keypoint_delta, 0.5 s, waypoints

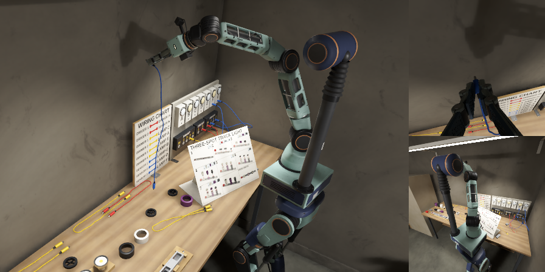R -159 357 1225, -71 57 41, 49 -1 87, 11. Base. Camera 1036, 5 48 88, 99 -10 0

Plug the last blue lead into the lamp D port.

R503498501505500509494500491 B459443501
